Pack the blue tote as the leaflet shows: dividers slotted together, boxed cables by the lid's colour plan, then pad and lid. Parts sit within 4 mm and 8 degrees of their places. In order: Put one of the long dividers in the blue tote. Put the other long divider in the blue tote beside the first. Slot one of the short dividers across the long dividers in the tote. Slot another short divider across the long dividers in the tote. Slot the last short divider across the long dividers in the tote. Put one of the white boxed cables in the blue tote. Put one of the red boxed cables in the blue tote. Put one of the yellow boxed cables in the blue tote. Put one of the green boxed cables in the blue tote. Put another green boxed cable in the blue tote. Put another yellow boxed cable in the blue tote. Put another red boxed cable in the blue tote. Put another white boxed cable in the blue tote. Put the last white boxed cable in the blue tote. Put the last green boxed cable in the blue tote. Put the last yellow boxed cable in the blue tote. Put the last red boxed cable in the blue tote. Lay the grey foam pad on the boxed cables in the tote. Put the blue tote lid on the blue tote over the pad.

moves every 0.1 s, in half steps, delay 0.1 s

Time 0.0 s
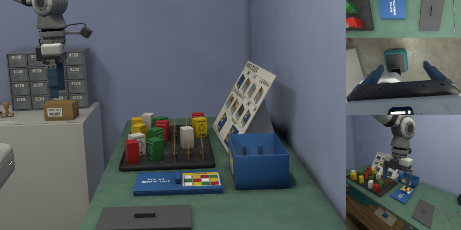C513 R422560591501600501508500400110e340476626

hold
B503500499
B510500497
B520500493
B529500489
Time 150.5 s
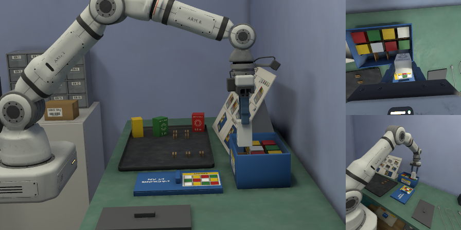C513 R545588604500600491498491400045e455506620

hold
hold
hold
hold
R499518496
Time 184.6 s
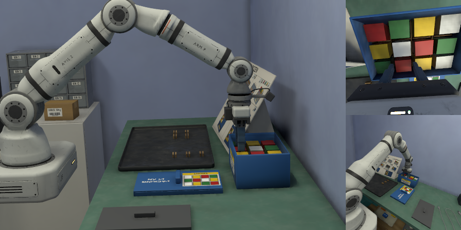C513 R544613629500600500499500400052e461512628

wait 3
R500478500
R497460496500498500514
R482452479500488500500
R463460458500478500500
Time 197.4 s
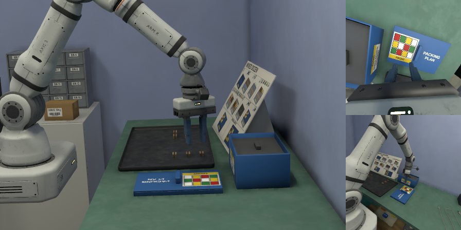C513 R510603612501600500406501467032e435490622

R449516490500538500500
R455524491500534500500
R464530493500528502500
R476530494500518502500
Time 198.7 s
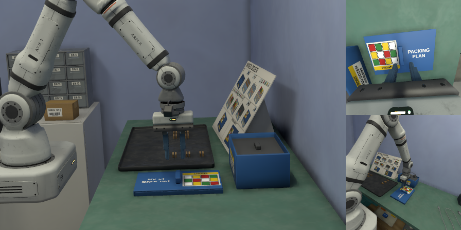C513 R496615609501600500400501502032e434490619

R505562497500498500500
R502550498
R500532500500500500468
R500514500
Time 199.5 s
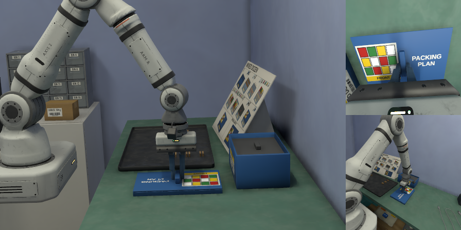C513 R497628608501600500400501501014e442495618

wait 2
R500480500
R500456500
R500422500
R502398500500498500500
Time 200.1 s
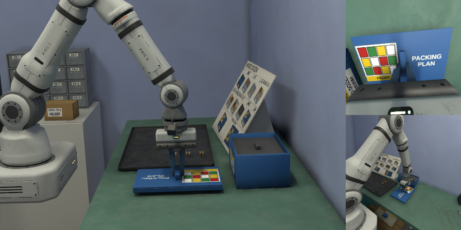C513 R497622608501600500400501501014e436491619

R514396499500490500500
R528414498500480500500
R542444498500470500500
R550470496500462500500
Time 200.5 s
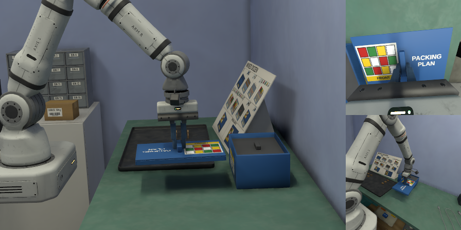C513 R500603608501600500400501494014e429487620

R552486496500460500500
R553494498500462500500
R553496498500462500500
R553498498500460500500
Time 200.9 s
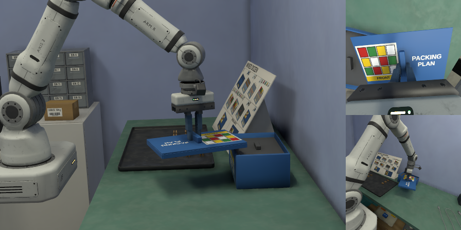C513 R513599607501600501407501462014e436491620

R552500496500460498500
R552500496500462498500
R553500498498462500500
R553500498498462500500
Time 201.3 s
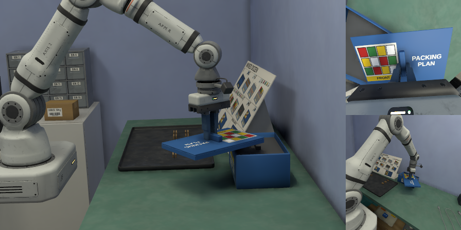C513 R524599607501600501422501437014e444497619

R553500498500460498500
R553498498500460498500
R553498498500462500500
R553500498500462500500
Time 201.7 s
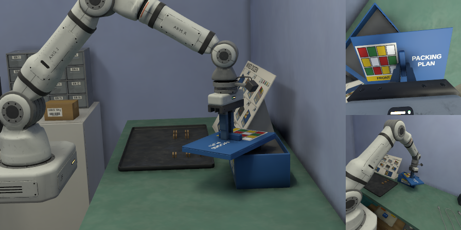C513 R534599606501600500442501419014e450502618

R552500496500462498500
R553500498500462498500
R553500498500460500500
R553500498500462500500
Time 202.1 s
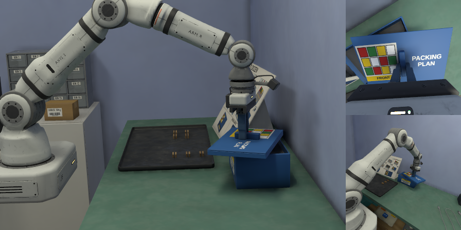C513 R546599606501600501467501405014e458510618

R546500497500466500500
R538498498500472498500
R526498499500480498500
R516498499500488500500
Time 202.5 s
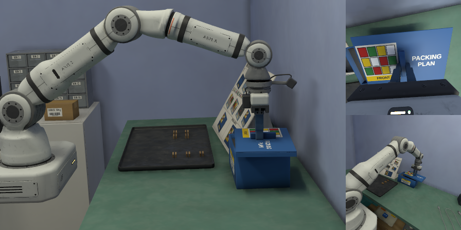C513 R557599605501600501495501400014e467520617

R508498498500494500500
hold
hold
hold
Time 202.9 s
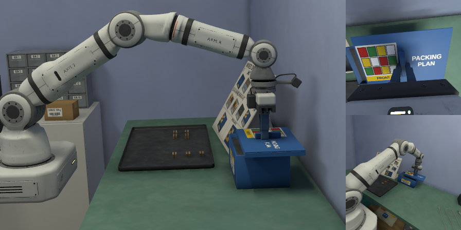C513 R558599605501600501499501400014e468522617

hold
R496496519502500502500
R491496538505500505500
R488496553506500509500
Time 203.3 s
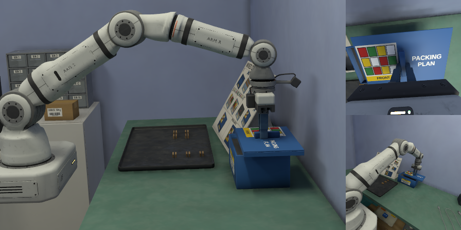C513 R557599609499600503499503400014e468521618

R487498558506500511500
R485500550506500509500
R487504537505500505500
R492508520
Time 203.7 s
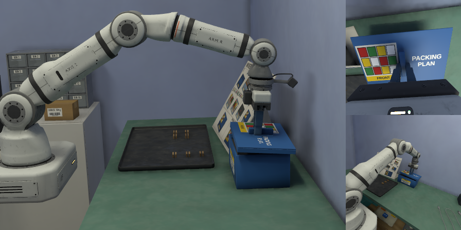C513 R554599620493600506499506400014e468522622

R496512509
R493508505
R489504508
R491504508497500495500
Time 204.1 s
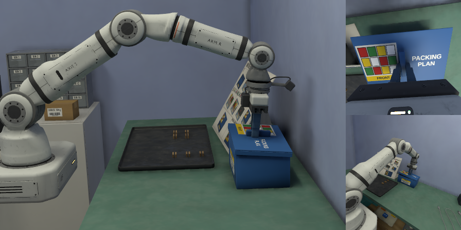C513 R553602621493600507499507400014e467520623

R495508503492500491500
R495506503492500489500
R495506503494500491500
R496508501495500495500
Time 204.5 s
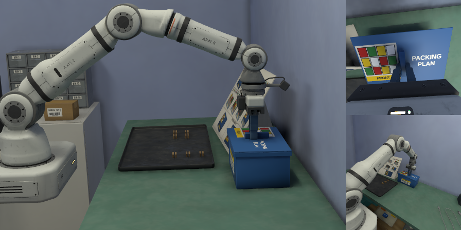C513 R553604622500600502499502400014e465517624

R498510498
R500510498
R500510498
hold
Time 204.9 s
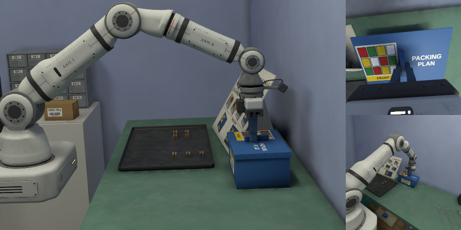C513 R553606622501600501499501400014e464516625

hold
R498502500500500500517
R498500500
hold
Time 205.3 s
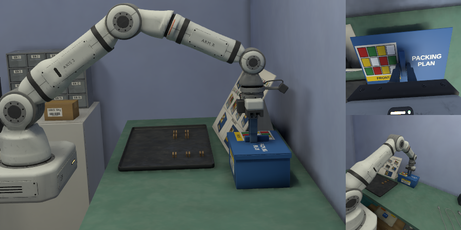C513 R553606622500600501499501400025e465517625

R500498500
hold
hold
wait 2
R500480500
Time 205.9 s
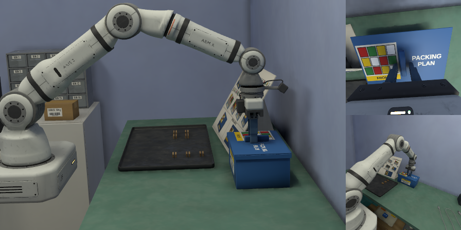C513 R553606622501600501499501400031e465516625

R500456500
R496426499
R486406501500500500540
R460408502500500500540
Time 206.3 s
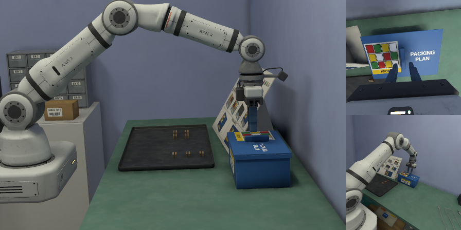C513 R552594622501600501499501400031e463514625

R429426504500500500540
R407448504500500500540
R399466504500500500540
R407478504500500500540
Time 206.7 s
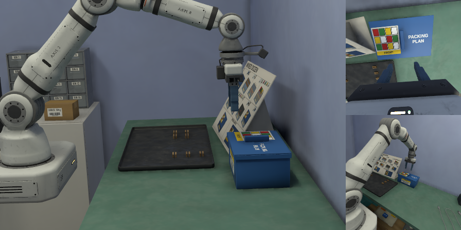C513 R536580622501600501499501400063e449499626

R421484503500500502540
R444490503500500502534
R465494501
R484496501
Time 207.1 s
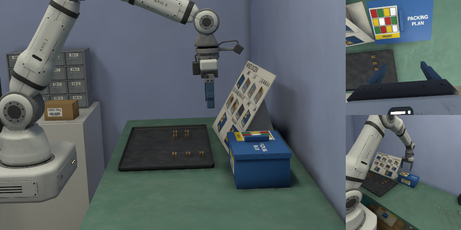C513 R521577623502600501499501400099e434489626

hold
hold
hold
hold
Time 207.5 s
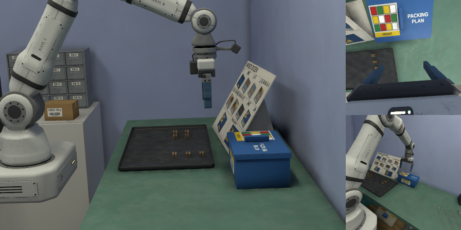C513 R520577623501600501499501400110e432488626

hold
hold
hold
hold
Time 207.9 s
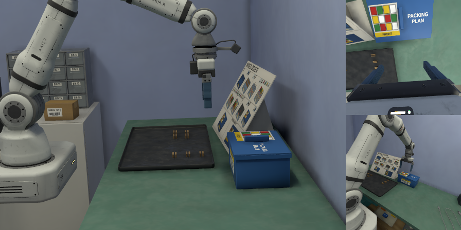C513 R520577623501600501499501400110e432488626

hold
hold
hold
hold
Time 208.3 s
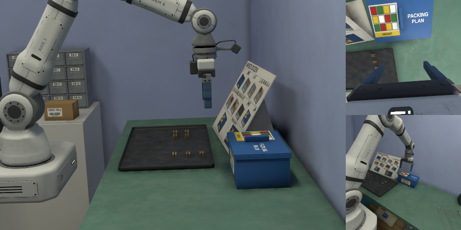C513 R520577623501600501499501400110e432488626

done
